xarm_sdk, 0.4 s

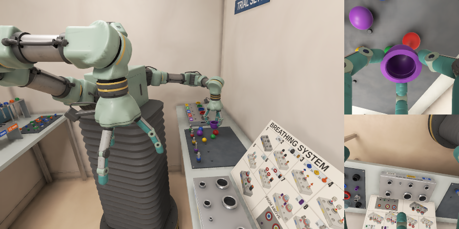R 330 -463 337, 0 0 -100, 0 100 0, 142, tips 0 -82 147, 71 41 147, -71 41 147. L 473 255 98, 1 0 -100, 25 97 0, 51, tips 0 33 146, 29 -17 146, -29 -17 146. Base. Camera 558 -761 583, -31 87 -39, 95 31 -5
right.set_servo_cartesian([329.5, -462.9, 336.6, 179.8, -0.1, 180.0])
right.set_gripper_position(850)
right.move_thumb(0.0, -81.8, 146.7)
right.move_index(70.7, 40.8, 146.7)
right.move_middle(-70.7, 40.8, 146.7)
left.set_servo_cartesian([473.2, 255.3, 98.1, 179.8, 0.3, 165.3])
left.set_gripper_position(305)
left.move_thumb(0.0, 32.8, 146.0)
left.move_index(29.4, -17.0, 145.7)
left.move_middle(-29.3, -16.7, 146.1)
base.move(0.0, 0.0, 0.0)

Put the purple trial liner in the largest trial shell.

right.set_servo_cartesian([329.7, -462.9, 336.5, 179.9, -0.2, 180.0])
left.set_servo_cartesian([430.6, 351.2, 98.7, 180.1, -0.2, 166.2])
left.set_gripper_position(217)
left.move_thumb(0.0, 20.7, 142.3)
left.move_index(13.2, -8.4, 140.2)
left.move_middle(-13.8, -8.1, 140.7)
base.move(0.0, -0.2, 0.0)
